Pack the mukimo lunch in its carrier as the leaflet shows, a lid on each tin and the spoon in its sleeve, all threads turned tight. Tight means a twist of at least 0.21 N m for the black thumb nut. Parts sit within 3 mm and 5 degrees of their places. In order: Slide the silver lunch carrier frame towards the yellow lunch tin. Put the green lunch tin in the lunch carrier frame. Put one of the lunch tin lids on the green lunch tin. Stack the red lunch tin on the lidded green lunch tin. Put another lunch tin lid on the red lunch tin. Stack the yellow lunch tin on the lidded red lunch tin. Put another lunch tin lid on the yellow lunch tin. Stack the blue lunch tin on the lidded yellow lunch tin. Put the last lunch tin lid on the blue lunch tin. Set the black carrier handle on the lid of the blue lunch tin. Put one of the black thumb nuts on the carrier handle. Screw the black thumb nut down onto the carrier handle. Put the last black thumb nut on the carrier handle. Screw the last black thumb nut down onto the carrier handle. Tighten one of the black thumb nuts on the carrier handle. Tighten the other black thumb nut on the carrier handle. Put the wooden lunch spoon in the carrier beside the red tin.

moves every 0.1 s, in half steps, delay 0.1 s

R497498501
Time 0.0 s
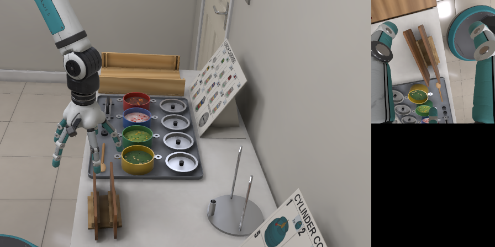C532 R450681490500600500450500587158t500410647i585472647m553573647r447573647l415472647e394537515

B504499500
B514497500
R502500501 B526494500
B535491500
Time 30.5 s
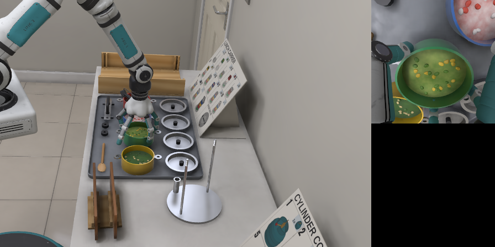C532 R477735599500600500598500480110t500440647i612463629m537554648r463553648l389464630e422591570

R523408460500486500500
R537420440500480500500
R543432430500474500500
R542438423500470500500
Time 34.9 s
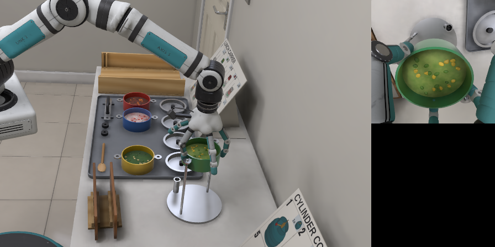C532 R530698521500600501583500556110t500441647i612463629m537554648r463553648l389464630e435598533

R497568501
R497574501
R498576499
R498578499
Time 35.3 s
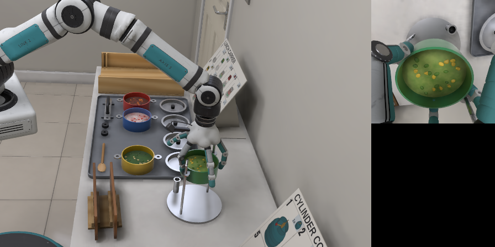C532 R530711521500600501583500557110t500441647i612463629m537554648r463553648l389464630e439603533

R497578501
R497576501
R497570501
R497562501
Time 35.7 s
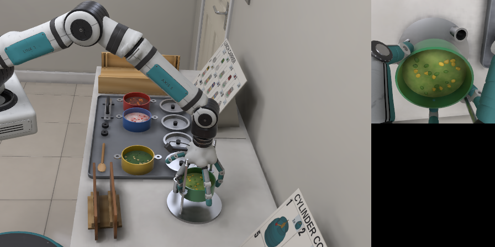C532 R530729521500600501583500556110t500441647i612463629m537554648r463553648l389464630e445611532

R497544501
R497526501
R497508501
hold
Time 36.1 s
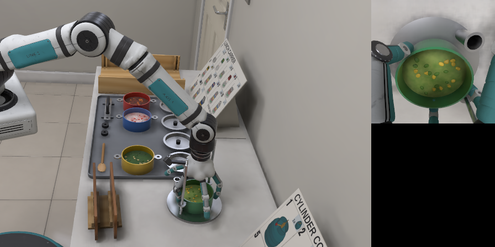C532 R530740521500600501583500556110t500441647i612463629m537554648r463553648l389464630e448617532

hold
Rt500488500i500501500m505506500r495507500
Rt500487500m505507500r494508500
Rt500483498m506509499r492510498
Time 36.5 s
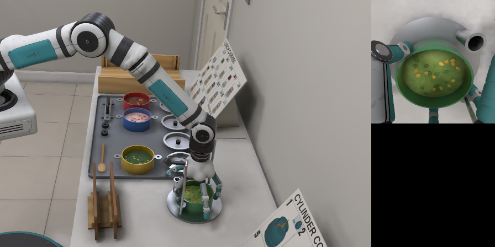C532 R530740521500600500583500556112t500440647i612463629m538554649r463554648l389464630e448617532

R497500501t500489499m506508499r494508499
Rt500494500m506506499r495506499
Rm505505499r496504500
Rt500497501m504504499r496504500
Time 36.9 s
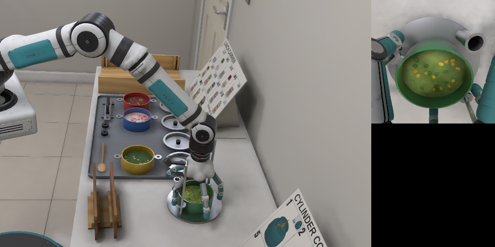C532 R530740521500600501583499556142t500422647i611464630m546565648r454565647l389464630e448617532

Rt500496500
Rt500496500
Rt500497500
Rt500498500
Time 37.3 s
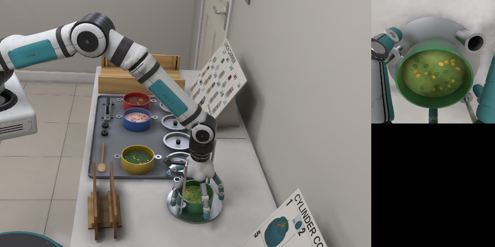C532 R530740521500600501583499556151t500418647i611464630m549568647r451568647l389464630e448617532

hold
R498494499
R498474499
R497452501
R497444501
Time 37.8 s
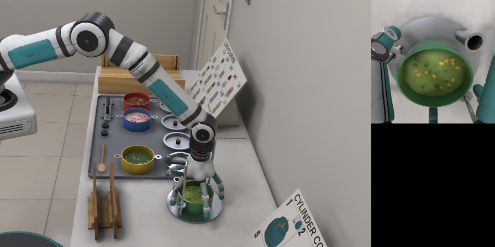C532 R530739521500600501583500556152t500416647i611464630m549568647r451568647l389464630e448616532

R497452501
R498470499
hold
hold
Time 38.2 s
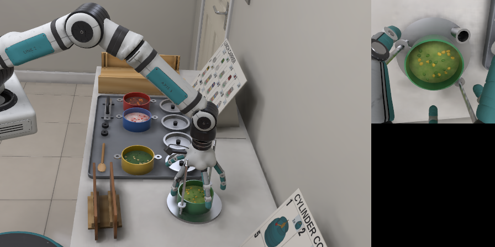C532 R530729521500600500583499556152t500416647i611464630m549568647r451568647l389464630e445611532

hold
R497498501i499500501l500500501
Rt500498500i493502506m502501500r499501500l506502506
Rt500496500i484505512m503503500r498503500l516505512
Rt500496500i478507514m503504499r497504499l523507514
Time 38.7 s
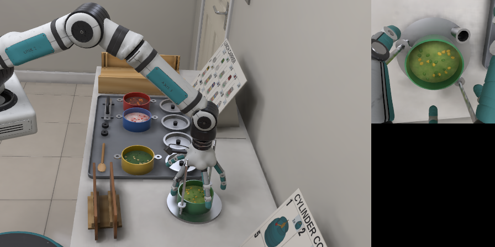C532 R530729521500600501583499556154t500415647i608465633m550569647r450569647l392465633e445611532

Rt500496500i481506512m502503500l520506512
hold
Rr499501500
Rl502501501
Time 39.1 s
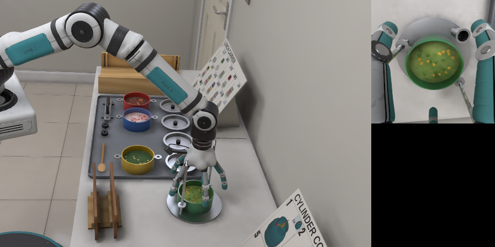C532 R530729521500600501583499556158t500410647i588472646m553573647r448572646l413471646e445611532

hold
R497484501t500503500i496501500m498497500r503496500l504501500
R497460501t500507500i493502500m496494500r505493500l507502500
R497432501t500510500i491503500m494492500r506491500l509503500
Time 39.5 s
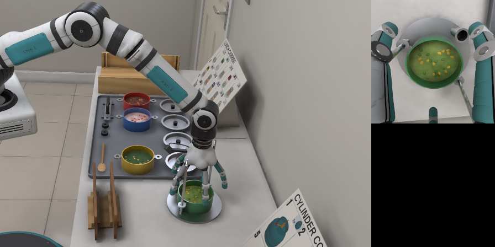C532 R530727521500600501583499556158t500412647i584473647m551571647r449571647l417473647e445610532

R497408501t500510500i490503500m494492500r506492500l509503500
R497396501t500508500i490503500m494492500r506492500l510503500
R497392501t500506500i490503500m494492500r506491500l510503500
R497396501t500505500i490503500m494492500r506491500l510503500
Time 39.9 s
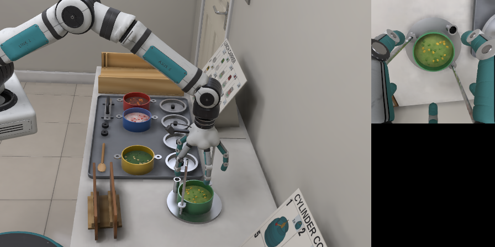C532 R530708521501600500583499556134t500424647i571477647m544560647r457560647l429477647e439602533

R498404499t500506500i490503500m494492500r507491500l510503500
R489424512500504500500t500507500i490503500m494492500r507491500l510504500
R468446535499514502500t500508500i490503500m494492500r507491500l510504500
R455466562499522502500t500508500i490503500m494491500r507490500l510504500
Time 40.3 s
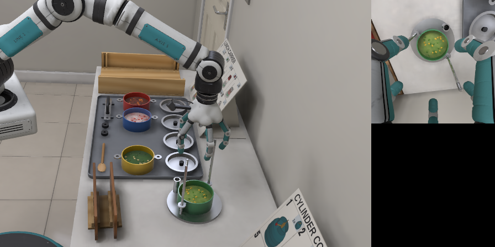C532 R528690523501600500584499554111t500432647i559481647m537551647r465549647l441481647e433595534

R450486582500528500500t500508500i490504500m494491500r507490500l510503500
R457512591500530500500t500509500i489504500m493491500r507490500l511503500
R471536590500532500500t500508500i489504500m493491500r507491500l511503500
R486556584502530501500t500509499i488504499m493490499r507491499l511504499
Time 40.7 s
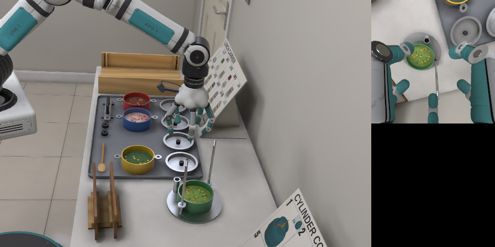C532 R519689540501600500593500536086t500443647i547485647m529540647r473538647l453485647e425587541

R497568577502526501500t500509499i489503499m493490499r507490499l511504499
R499576569502524501500t500510500i489503500m493490500r507491500l512504500
R501580563500524500500t500511500i490503500m494491500r502497500l510503500
R499584557501522498500t500511500i495502500m497496500r502497500l505501500
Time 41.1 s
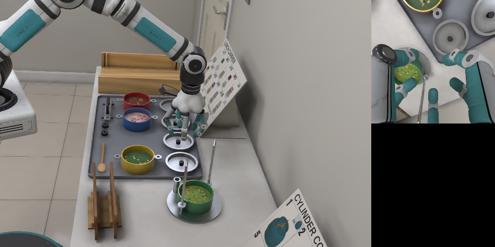C532 R519705557500600500599500516060t500455647i534489647m521529647r481527646l466489647e430591547

R499588553501520498500t500511500i496501500m497497500r501498500l504501500
R498590547501518498500t500505500i498501500m499499500r500499500l502501500
R499594541501514498500t500507497i486505494m491488494r508489495l514505494
R497586529500510500500t500501500i499500500m499499500r501499500l501500500
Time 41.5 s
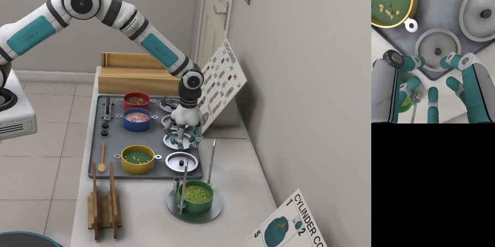C532 R519724568500600500600500502048t500466646i529491647m518525647r482525646l471491647e437600553

R497572517500506500500t500503501i502499501
R499546506501504498500t500508497i491503496m495492496r505493496l509503496
R499520502t500500501i503499501m502502501r498502501l497499501
R498502499t500500501i501500500m501501500r500501500l499500500
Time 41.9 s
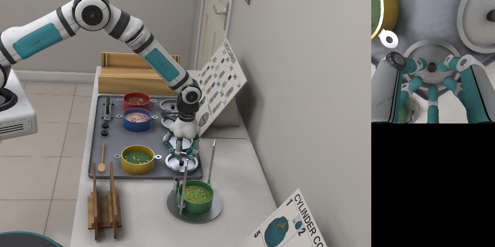C532 R519738571500600500600500497033t500472645i522493644m513518644r486519644l479493644e443609557

Ri508498503m505507503r496506503l492498503
hold
Ri503499501l497499501
hold
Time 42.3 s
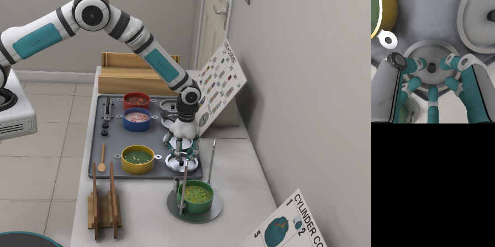C532 R519738571500600500600500497043t500470647i528491646m518524647r483524646l472491647e443609557

R499498497
hold
hold
hold
R500516496t500504500i497501500m498497500r502497500l503501500
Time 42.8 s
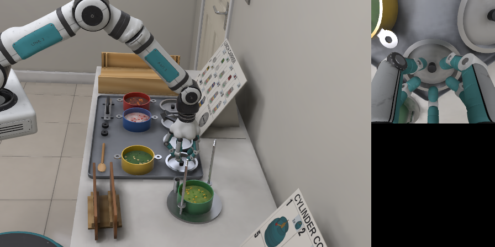C532 R519738571500600500600500497044t500470647i529491647m518524647r483524646l472491647e443609556

R500532493t500507500i493502500m496494500r504495500l507502500
R499538495t500510500i490503500m494492500r505492500l510503500
R499532497t500511500i489503500m493491500r506491500l511504500
R500520500t500511500i489503500m493490500r507490500l511504500
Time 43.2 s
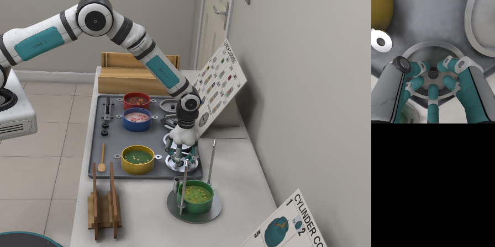C532 R519745570500600500600500497029t500479647i522493647m514518647r486519647l479493647e445612556

Rt500506500i494502500r507491500l506502500
Rt500501499i494502499m496495499r503495499l506502499
Rt500503498i497501498m498498498r501498498l503501498
Rt500509496i491503495m494493495r505493495l509503495
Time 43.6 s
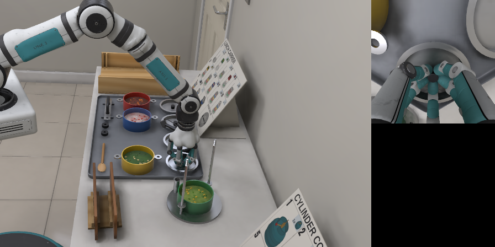C532 R520746570500600500600500497014t500484647i515495648m509512648r491512648l486495648e446614557

Rt500513494i485505491m491488491r509488491l515505491
Rt500515492i482506488m488484488r512485488l519506488
hold
Ri483505489
R498496499r511485489l518505489
R498482499
R498462499
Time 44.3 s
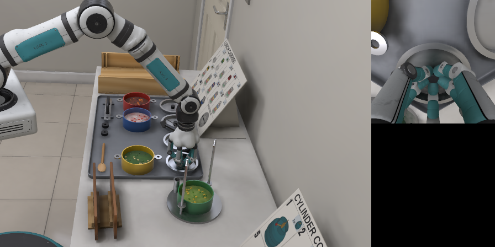C532 R519746570500600500600500497012t500487647i513496646m508512647r492511646l487496646e446614557

R497432498
R499410495
R499398486
R500398477
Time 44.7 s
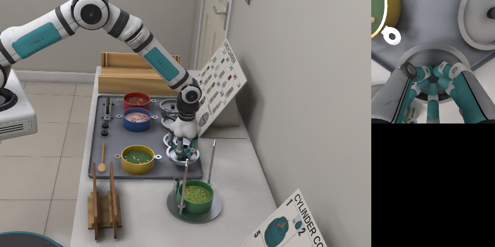C532 R519734570501600500600499497012t500487647i513496646m508512647r492511646l487496646e441606556

R501402462
R501410447
R500418433
R502424425
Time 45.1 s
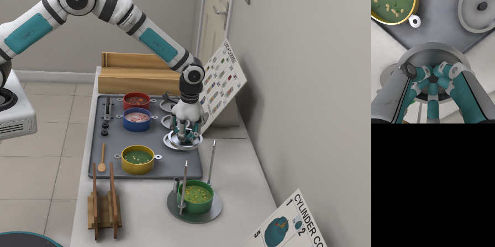C532 R520713562501600500600499497012t500487647i513496646m508512647r492511646l487496646e434596551

R504426421
R506428422
R508428422
R517434419
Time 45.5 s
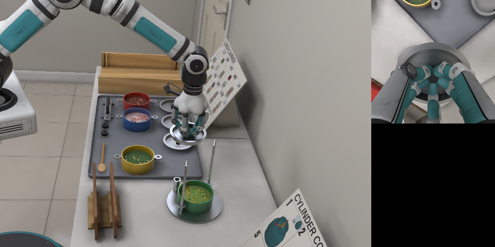C532 R520697546500600500600500497012t500487647i513496646m508512647r492511646l487496646e428590544

R528452415
R537474415
R537498429
R529512450
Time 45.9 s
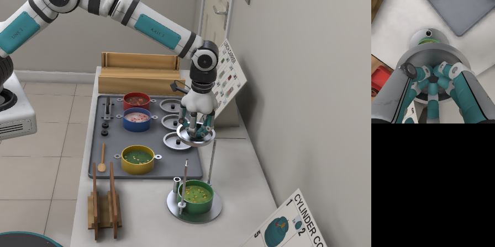C532 R526687528500600500600500497012t500487647i513496646m508512647r492511646l487496646e430592537

R515512474
hold
hold
hold
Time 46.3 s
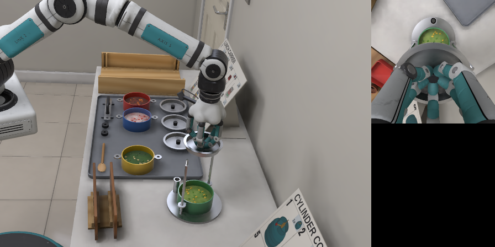C532 R531689521500600500600500497012t500487647i513496646m508512647r492511646l487496646e434596534

hold
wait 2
R496496502
hold
Ri483504490m490484488
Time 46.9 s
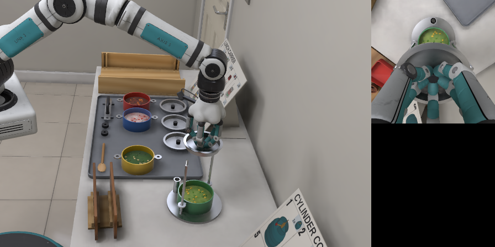C532 R531689521500600500600500497012t500487647i513496646m508512647r492511646l487496646e434596534

hold
hold
R497526501
R497556501
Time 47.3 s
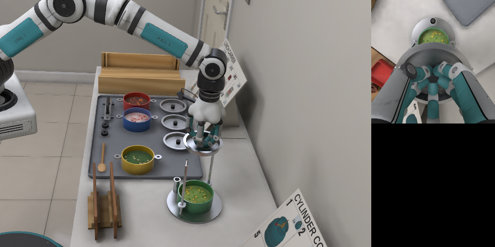C532 R530689521500600500600500497012t500487647i513496646m508511646r492511646l487496646e434596534

R497582501
R497592501
R497598501
R497598501
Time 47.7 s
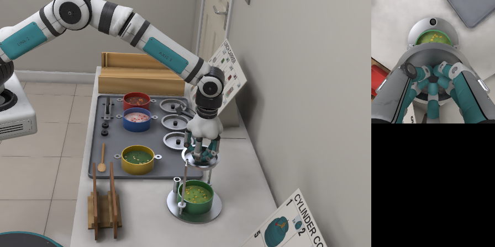C532 R531705522500600500600500497012t500487647i513496646m508511646r492511646l487496646e438601533

R497598501
R497592501
R497570501
R497548501
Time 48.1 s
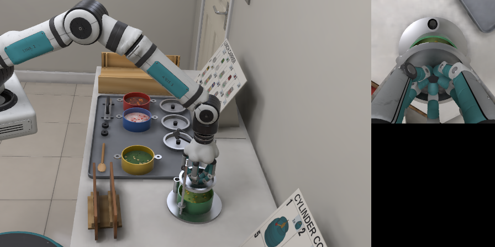C532 R530727522500600500600500497012t500487647i513496646m508511646r492511646l487496646e445610533

R497532501
R497524501
R498518499
R498516499
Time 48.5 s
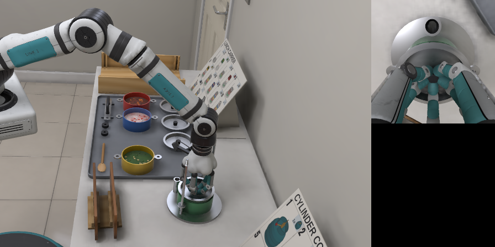C532 R530736522500600500600500497012t500487647i513496646m508511646r492511646l487496646e447615532

R497510501
hold
hold
Rt500507496i491502495m494492495r505492495l510502495
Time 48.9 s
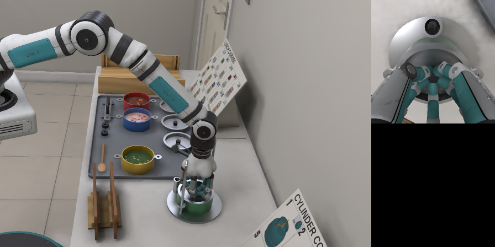C532 R530738522500600500600500497012t500487647i513496646m508511646r492511646l487496646e448616532

R497498501500502500500t500499500i499500500m500499500r500499500l501500500
Ri501500500m500501500r500501500l499500500
R497494501m500501500r500501500
R497476501500498500500t500500499i501500499m500501499r500501499l499500499
R498452499t500499499m501501499r499501499
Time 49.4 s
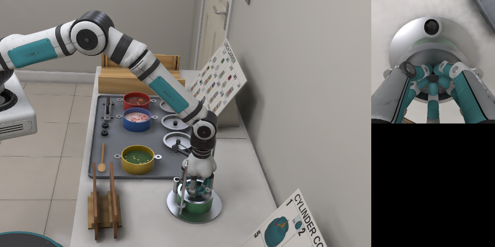C532 R530738522500600500600500496016t500485647i515495647m509513647r491513647l485496647e448616532

R498420499t500495499i504498499m503503499r497503499l496498499
R497398501t500491500i508497500m505507500r495506500l492497500
R497388501t500489500i510497500m506508500r494508500l490496500
R497388501t500489501i511497501m507509501r493509501l489496501
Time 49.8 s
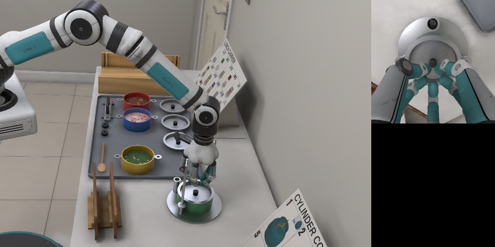C532 R531723522500600500600500497024t500480646i518494646m512516646r489516646l482495646e443608533

R498386499t500490500i511497500m507509500r493510500l489496500
R497390501t500490500i512496500m507510500r493510500l489496500
R494408506502498501500t500489500i512496500m507510500r493510500l489496500
R489430515502492501500t500489500i512496500m507510500r493510500l488496500
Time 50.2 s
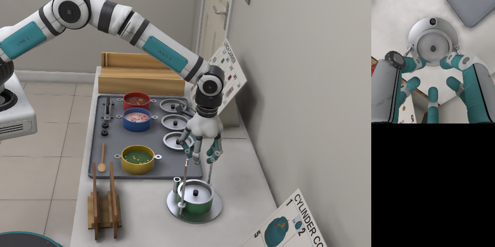C532 R530699522500600500600500497050t500467646i531490646m520526646r481527646l469490646e436598534

R475452543500478500500t500489500i511496500m507510500r493510500l488496500
R461468572500462500500t500489500i511496500m507510500r493510500l489496500
R451476589500454500500t500489500i511496500m507510500r493509500l489496500
R450480594500452500500t500489500i511496500m507509500r493509500l489497500
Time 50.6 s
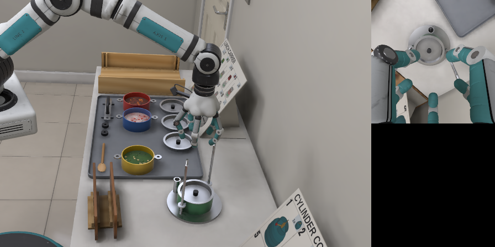C532 R526688530500600500599500513079t500453647i545485646m528538646r472538646l455485646e430591538

R450486594500450500500t500489500i511497500m507509500r493509500l489497500
R453490593500448500500t500489500i511497500m507509500r493510500l489497500
R454494591502450501500t500489500i512497500m507510500r493510500l489496500
R457498591502450501500t500489500i512496500m507510500r493510500l488496500
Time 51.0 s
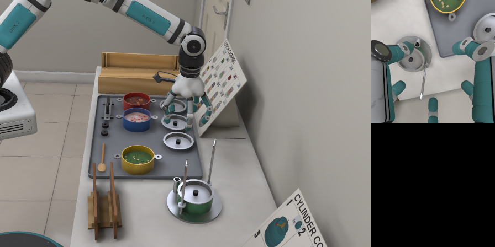C532 R516685551501600500588500548107t500439647i558481646m536549647r464549647l442481647e421584545

R458502589500450500500t500489500i511496500m507510500r493509500l488496500
R460504590500450500500t500489500i511496500m506509500r493509500l489496500
R462508589502450501500t500488500i511496500m506509500r493509500l489496500
R464514586502450501500t500487500i511496500m506509500r493509500l489497500
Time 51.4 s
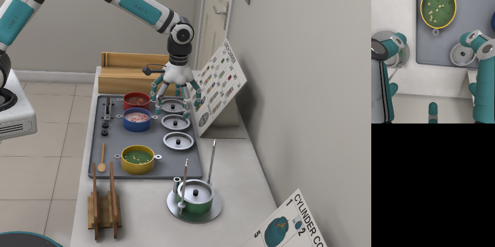C532 R507685570501600500564500577136t500424647i572477647m545561647r455561647l428477647e415581552

R465518584500450500500i508497500m505507500r495507500l491497500
R467518585500450500500i504499500
R467522585502450501500
R470526584502452501500
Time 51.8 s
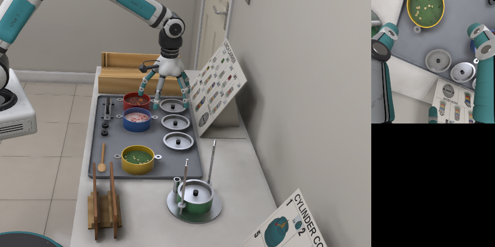C532 R500689589500600500530500595158t500412647i584473647m551571647r448571647l416473647e414581558

R471530582500452500500t500501500
R471530582500450500500
R469532581502450501500
R470534580502450501500
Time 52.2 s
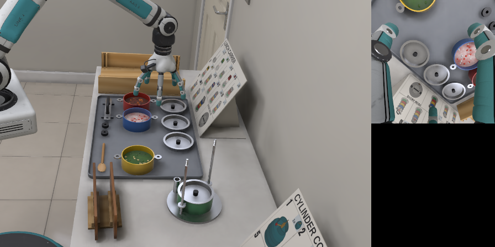C532 R493696608500600499494501600158t500412647i584473647m552571647r448571647l416472647e415584566

R471536578503450499500
R471538578503450499500
R468540576500450500500
R468542576500450500500
